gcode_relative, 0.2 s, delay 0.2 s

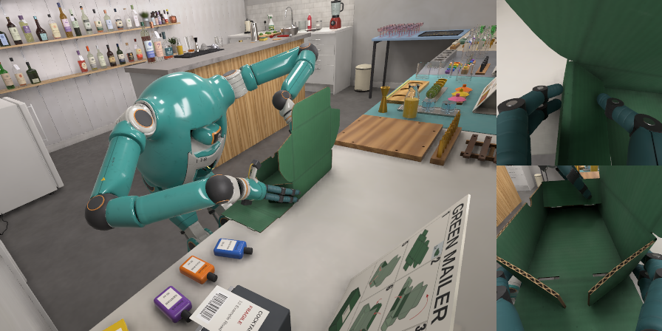R 504 -72 831, 3 88 -47, 100 -3 1, 126, tips 0 -92 133, 12 81 141, -12 80 143. L 533 148 852, 68 -15 -72, -1 -98 19, 46, tips 0 33 145, 12 -30 146, -12 -32 146. Base. Camera 980 -674 1326, -61 64 -47, 76 64 -11

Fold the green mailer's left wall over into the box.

T2 G91 G1 X0.7 Y2.7 Z-1.0 A2.7 B-1.4 C0.1 S24.8
T2 M100 (thumb) 0.0 -0.9 -0.4
T2 M100 (index) 0.0 0.9 -0.4
T2 M100 (middle) 0.0 1.5 0.1
